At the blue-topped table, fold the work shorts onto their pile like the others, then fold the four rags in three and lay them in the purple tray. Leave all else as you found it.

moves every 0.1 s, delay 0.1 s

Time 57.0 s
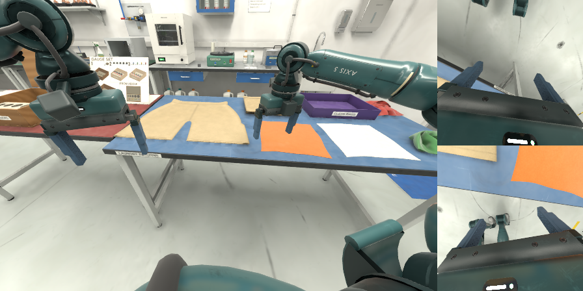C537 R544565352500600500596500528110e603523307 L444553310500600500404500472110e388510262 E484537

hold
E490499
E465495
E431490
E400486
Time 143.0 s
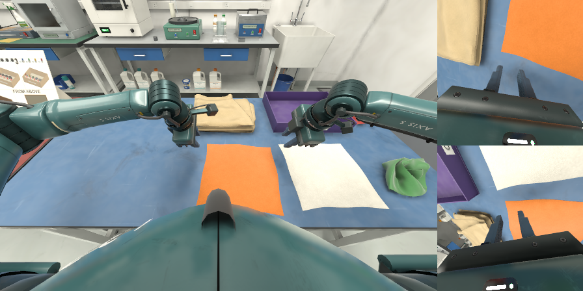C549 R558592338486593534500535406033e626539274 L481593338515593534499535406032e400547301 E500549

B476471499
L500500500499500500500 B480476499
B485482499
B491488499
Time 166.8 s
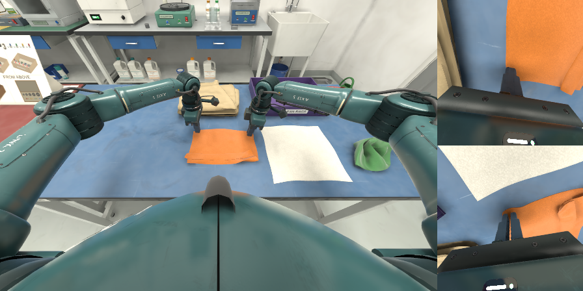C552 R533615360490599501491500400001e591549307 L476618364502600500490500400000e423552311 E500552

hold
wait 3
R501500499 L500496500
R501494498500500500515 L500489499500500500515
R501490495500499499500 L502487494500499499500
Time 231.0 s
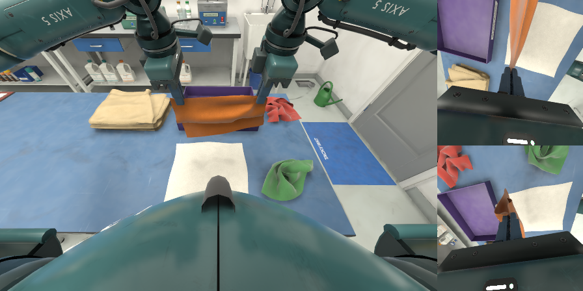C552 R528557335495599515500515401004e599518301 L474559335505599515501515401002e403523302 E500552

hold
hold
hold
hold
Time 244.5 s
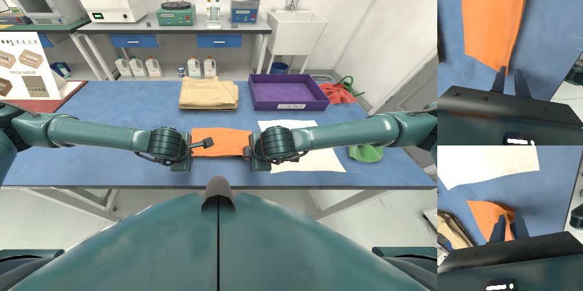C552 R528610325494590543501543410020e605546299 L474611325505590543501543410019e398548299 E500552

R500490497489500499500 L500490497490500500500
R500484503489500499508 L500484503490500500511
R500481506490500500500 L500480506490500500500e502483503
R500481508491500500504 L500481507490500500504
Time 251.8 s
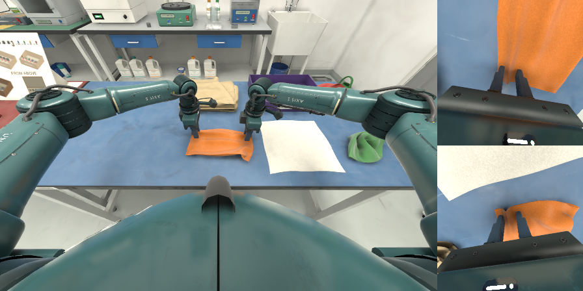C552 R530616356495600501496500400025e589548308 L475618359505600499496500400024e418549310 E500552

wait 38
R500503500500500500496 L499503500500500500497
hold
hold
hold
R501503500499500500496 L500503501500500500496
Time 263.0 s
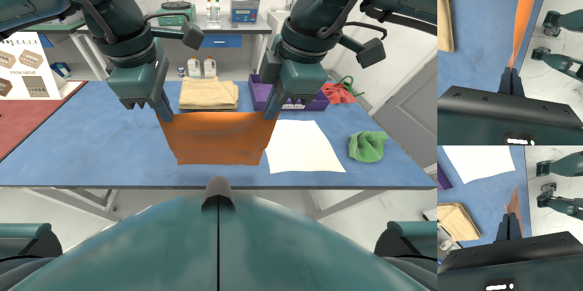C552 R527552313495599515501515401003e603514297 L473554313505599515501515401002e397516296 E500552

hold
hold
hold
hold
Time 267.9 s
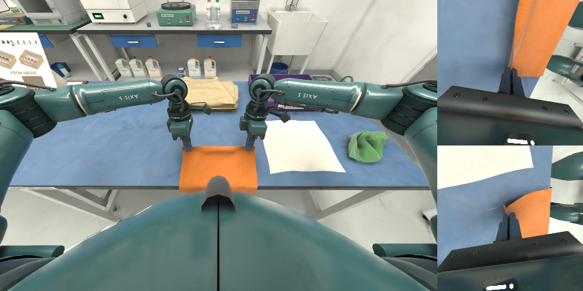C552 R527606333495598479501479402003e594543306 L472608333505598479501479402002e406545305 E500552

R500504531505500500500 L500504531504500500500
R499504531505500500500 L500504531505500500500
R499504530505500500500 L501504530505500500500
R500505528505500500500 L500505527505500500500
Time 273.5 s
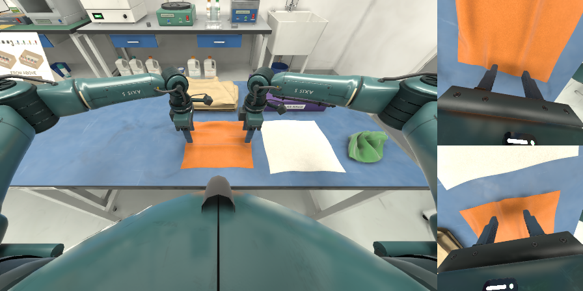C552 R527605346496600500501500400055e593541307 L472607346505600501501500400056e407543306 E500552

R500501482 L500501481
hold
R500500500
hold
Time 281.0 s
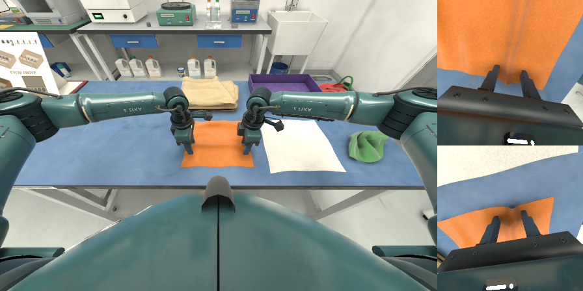C552 R526615340495600500500500400046e594546306 L472617341505600500500500400045e405547305 E500552

R501503500500500500497 L500503500500500500497
hold
R500503500500500500497
hold
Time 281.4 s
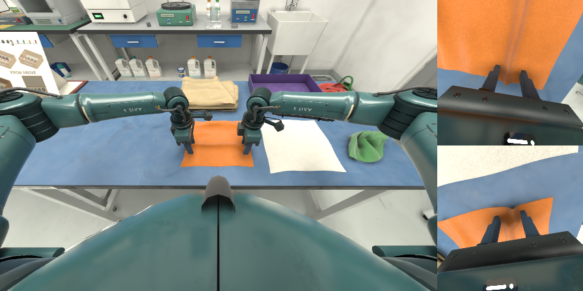C552 R526615340495600500500500400040e594546306 L472617341505600500500500400042e405547305 E500552

R501503500500500500497 L500503500500500500497
hold
L500503500500500500497
hold
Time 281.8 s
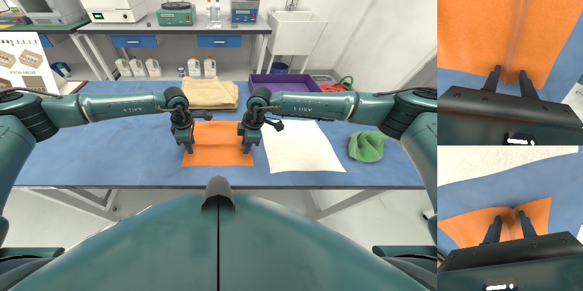C552 R526615340495600500500500400037e594546306 L472617341505600500500500400037e405547305 E500552

R501503500500500499497 L500503500500500500497
R501503500500500499496
hold
hold
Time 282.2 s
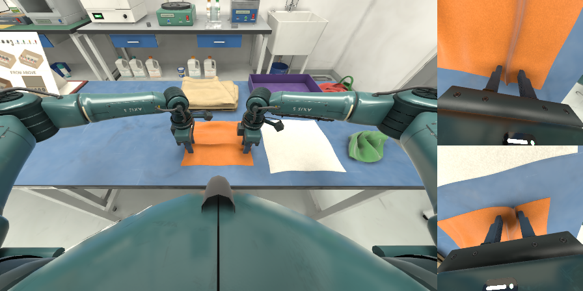C552 R526615340495600500500500400034e594546306 L472617341505600500500500400034e405547305 E500552

R500503501500500500497 L500503500500500500497
R500503501500500500496
hold
hold
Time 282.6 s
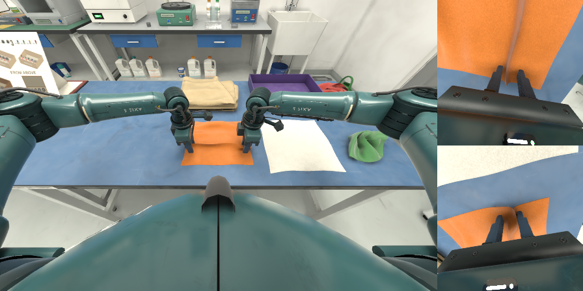C552 R526615340495600500500500400030e594546306 L472617341505600500500500400031e405547305 E500552

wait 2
R501503500500500500497 L500503500500500500497
R501503500500500500496
hold
R501503500500500500503
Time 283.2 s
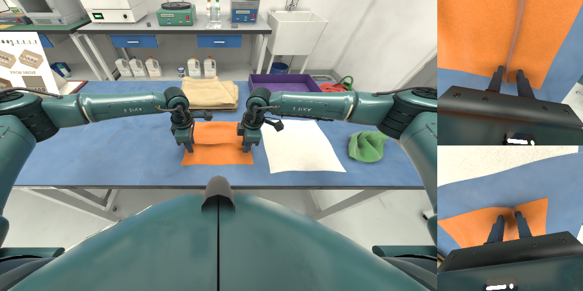C552 R526615340495600500500500400026e594546306 L472617341505600500500500400028e405547305 E500552

R501503500500500500490 L499503500500500500497
R500503500500500500497
hold
hold
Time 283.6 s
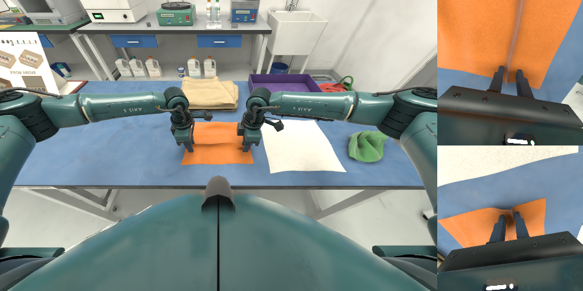C552 R526615340495600501500501400024e594546306 L472617341505600500500500400026e405547305 E500552

hold
hold
R501503500499500500497 L500503500500500500497
hold
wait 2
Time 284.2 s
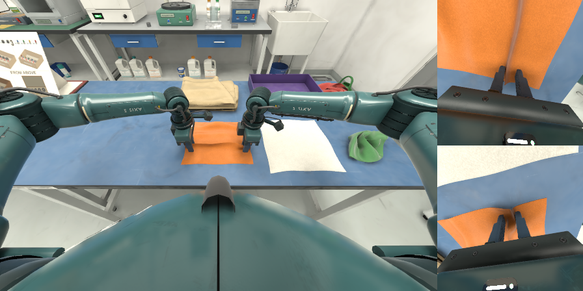C552 R526615341495600500500500400023e594546306 L472617341505600500500500400023e405547305 E500552

R500503500500500500497 L499503500500500500497
hold
L499503500500500500497
hold
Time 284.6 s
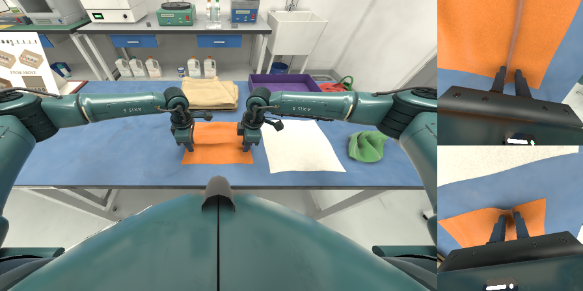C552 R526615341495600500500500400020e594546306 L472617341505600500500500400020e405547305 E500552

R501503499500500500497 L500503500499500500497
hold
L499503500500500500500
hold
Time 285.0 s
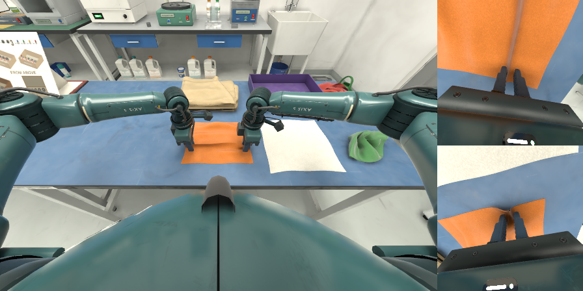C552 R526615340495600501500501400017e594546306 L472617341505600500500500400016e406547305 E500552

R500503500500500500497 L499503500500500500497
hold
L500503500
hold
R501503500499500500497 L500503500500500500497
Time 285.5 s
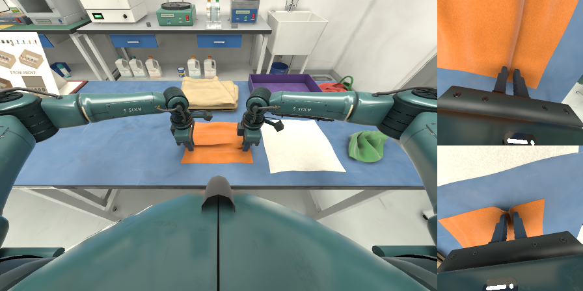C552 R526615340495600501500501400014e594546306 L472617341505600500500500400014e405547305 E500552

hold
R501503500500500500497
hold
L500503500500500500497
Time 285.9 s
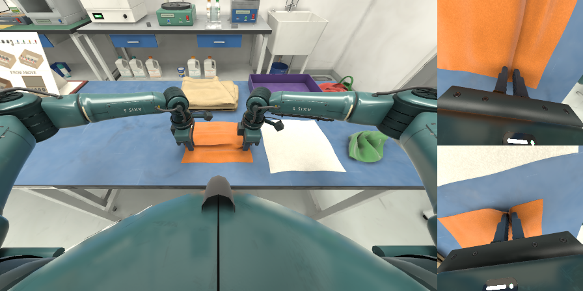C552 R526615340495600500500500400009e594546306 L472617341505600500500500400012e405547305 E500552

L500503500500500500497
L500503500499500500497
hold
R501503500500501500497 L500503499500500500497
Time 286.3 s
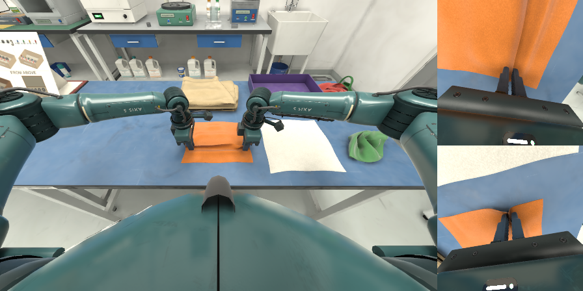C552 R526615340495600501500501400009e594546306 L472617341505600500500500400007e405547305 E500552

hold
hold
R500503500499500500497
L499502499499500500497
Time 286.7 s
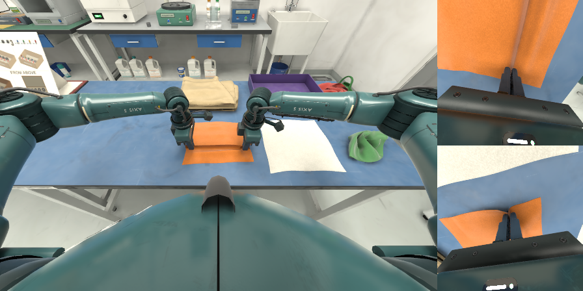C552 R526615340495600501499501400004e594546306 L472617341505600501500501400002e405547305 E500552

hold
R501503500500500500504
L500502500500500500504
hold
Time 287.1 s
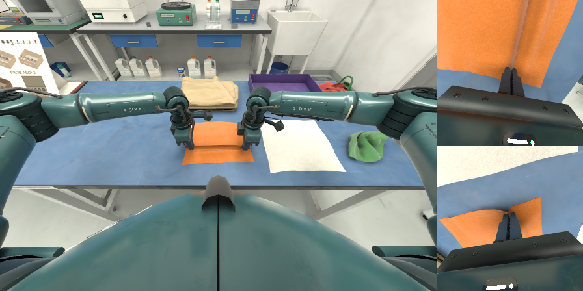C552 R526615340495600500499500400004e594546306 L472617341505600500500500400002e405547305 E500552

hold
hold
hold
R500490501 L500490501
R500477502 L499477502
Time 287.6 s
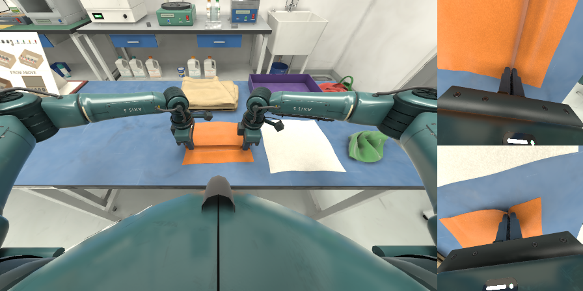C552 R526615340495600500499500400004e594546306 L472617341505600500499500400002e405547305 E500552

R500469503 L499469503
R500468503 L500468502
R500464504501500500500 L500464503501500501500
R500460504502500500500 L500460503502500500500
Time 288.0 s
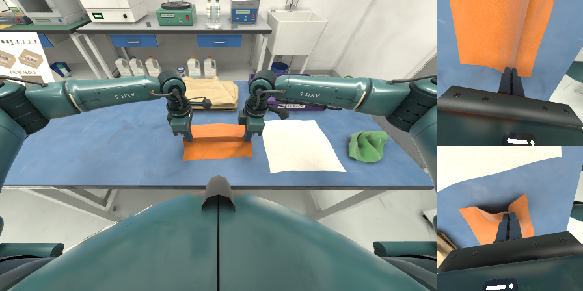C552 R526602341495600500499500400004e595541306 L472604342505600500500500400002e405542305 E500552

R500458504503500500500e501476499 L500458503502500500500
R500458504 L499458503502500500500
R500458504502500499500 L500458503503500500500
R500458504503500500500 L500458504503500500500
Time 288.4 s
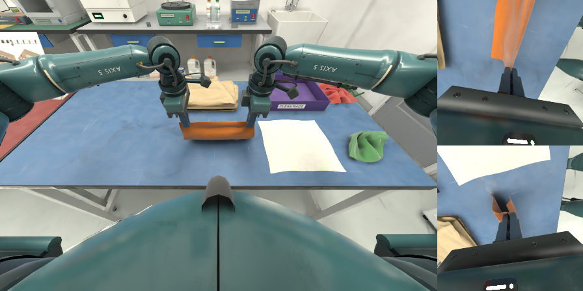C552 R526584343495600504499504400004e595532305 L472586343505600504500504400002e404534304 E500552

R500457504503500500500 L500458504502500501500
R500457504503500500500 L500458503502500501500
R500458504 L500457503503500500500e503477498
R500461503502500500500 L500460503503500500500e503477497
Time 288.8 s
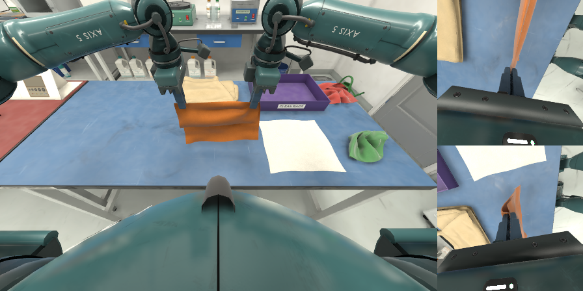C552 R526566344495600508500508400004e594524305 L472568345505600508500508400002e405526304 E500552

R500475502502500500500 L500475502e503487499
hold
R500500501
hold
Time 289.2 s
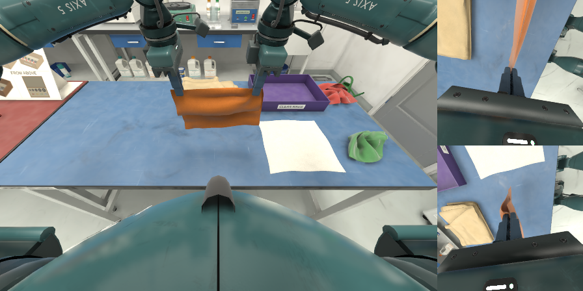C552 R526558345495599510500510401004e593519304 L472559345505599510500510400002e406520303 E500552

hold
hold
hold
hold
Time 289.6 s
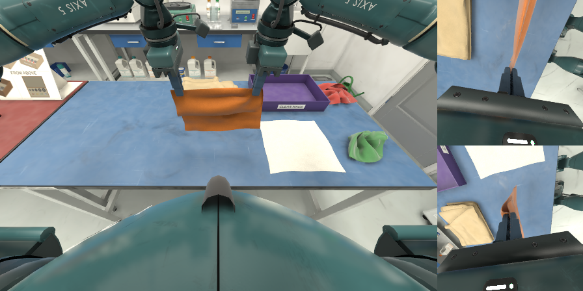C552 R526558345495599510500510401004e593519304 L472560345505599510500510400002e406520304 E500552

hold
hold
hold
hold
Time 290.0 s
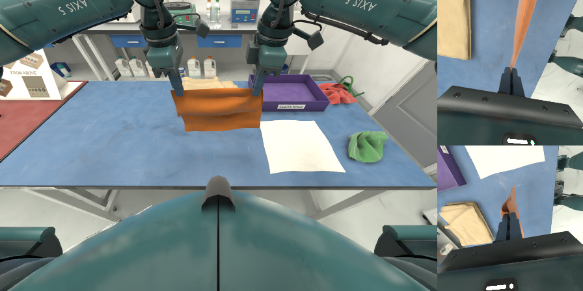C552 R526558345495599510500510401004e593519304 L472560345505599510500510400002e406520304 E500552

hold
hold
hold
hold
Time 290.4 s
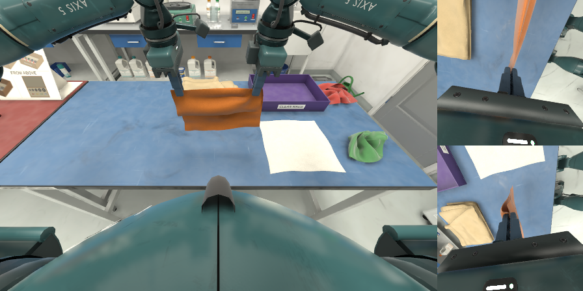C552 R526558345495599510500510401004e593519304 L472560345505599510500510400002e406520304 E500552

hold
hold
hold
hold
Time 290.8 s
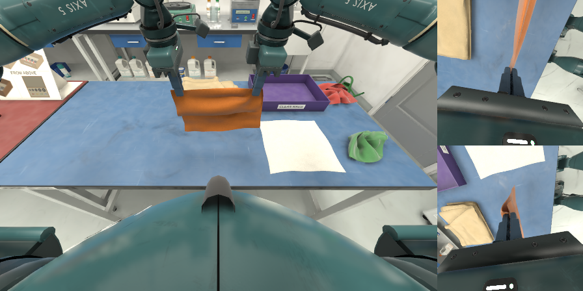C552 R526558345495599510500510401004e593519304 L472560345505599510500510400002e406520304 E500552

hold
hold
hold
hold
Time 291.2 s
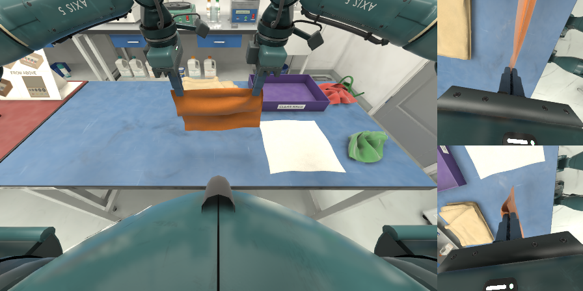C552 R526558345495599510500510401004e593519304 L472560345505599510500510400002e406520304 E500552

hold
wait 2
B500499500
B501497500
B503493500
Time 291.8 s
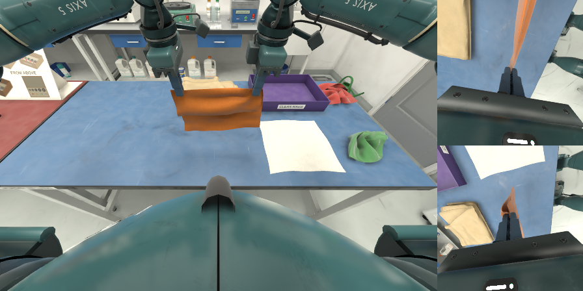C552 R526558345495599510500510401004e593519304 L472560345505599510500510400002e406520304 E500552

B505489500
B506485500
B507482500
B508479500
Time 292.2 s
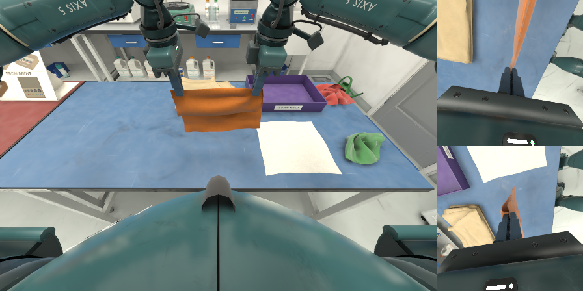C552 R526558345495599510500510401004e593519304 L472560345505599510500510400002e406520303 E500552

B509476501
B510473501
B511471500
B512469500
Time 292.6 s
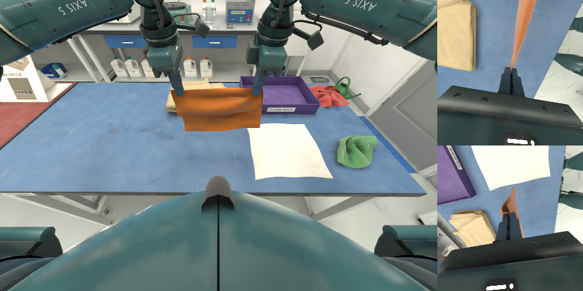C552 R526558345495599510500510401004e592519304 L472560345505599510500510400002e404521303 E500552

B513466500
B514464501
B515463501
B515462501
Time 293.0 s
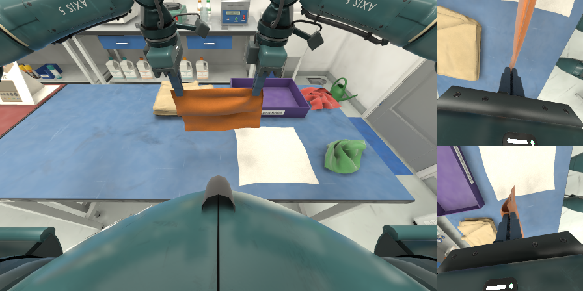C552 R526558345495599510500510401004e591519303 L472560345505599510500510400002e404521303 E500552

B515461500
B515460500
B515460500
B515461501
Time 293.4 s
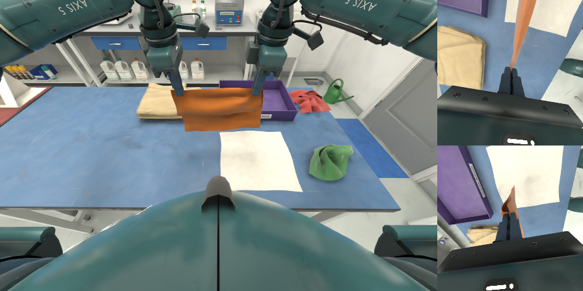C552 R526558345495599510500510401004e591519303 L472560345505599510500510400002e404520303 E500552

B515462501
B515462501
B515463500
B514465500
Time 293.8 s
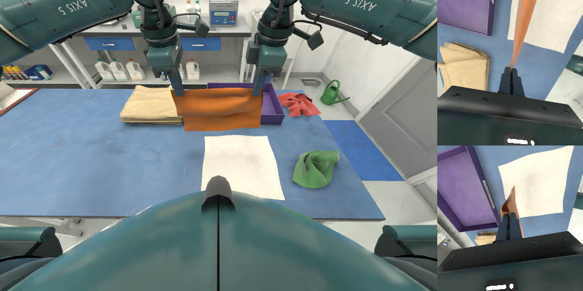C552 R526558345495599510500510401004e591519303 L472560345505599510500510400002e404520303 E500552

B513467500
B512469501
B511471500
B510474500
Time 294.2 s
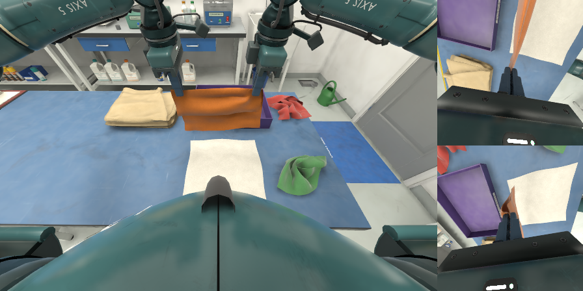C552 R526558345495599510500510401004e592519304 L472560345505599510500510400002e404520303 E500552

B509477500
B507481501
B506484500
B505487500
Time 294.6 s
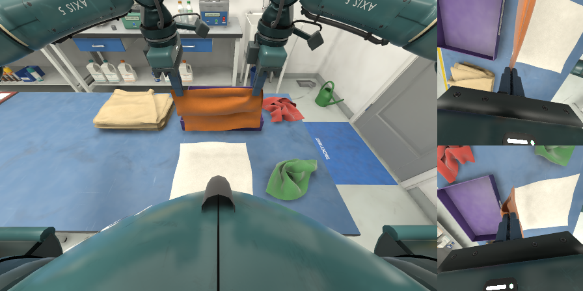C552 R526558345495599510500510400004e592519304 L472560345505599510500510400002e405520303 E500552

B504491500
B502494500
hold
hold
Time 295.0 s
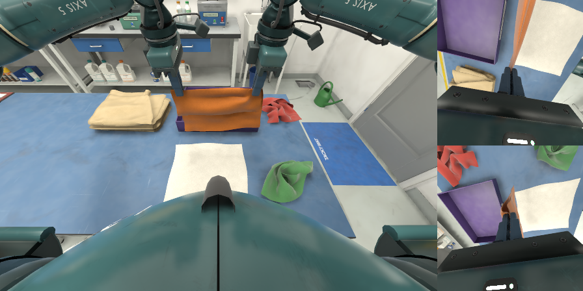C552 R526558345495599510500510400004e593519304 L472560345505599510500510400002e406520303 E500552

hold
hold
hold
hold
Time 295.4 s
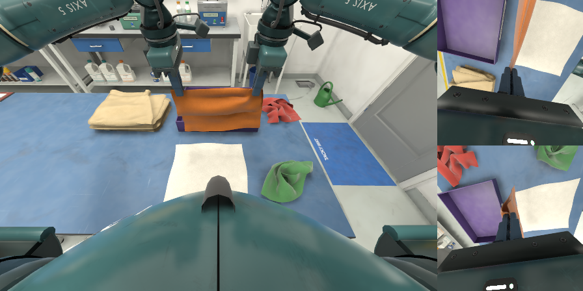C552 R526558345495599510500510401004e593519304 L472560345505599510500510400002e406520303 E500552

hold
hold
hold
hold
hold
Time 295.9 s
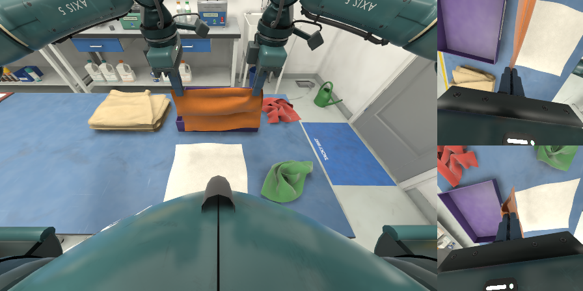C552 R526558345495599510500510401004e593519304 L472560345505599510500510400002e406520304 E500552

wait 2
R500500503501500500500 L500500503501500500500
R499500516505500500500 L499499516505500500500
R499499530509500499500 L499499530509500501500
R498499537511500499500 L498499537511499501500
R498499538512500499500 L498499538512499500500
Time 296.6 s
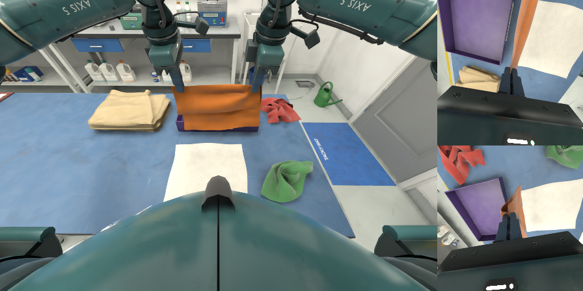C552 R526558352495599516500516401004e592519305 L472559352504599516500516401002e407520304 E500552

R498499538513500499500 L498499537513499500500
R498498538513499499500 L498499538513499501500
R498499538513499499500 L498499538513500501500
R498500537512500500500 L499499537512500500500
